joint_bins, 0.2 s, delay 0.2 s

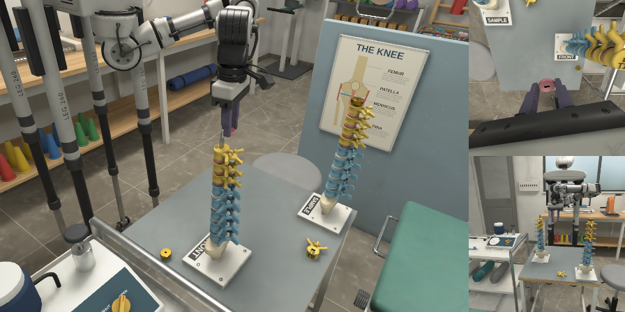R joints -54 108 80 115 70 91 -76, 664 -53 1044, 1 0 -100, 21 -98 0, 32. Torso joints 652. Base. Camera 1026 -607 1407, -44 71 -56, 83 56 5

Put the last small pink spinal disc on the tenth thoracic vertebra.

139 136 122 116 120 135 132 62 128 128 128 128
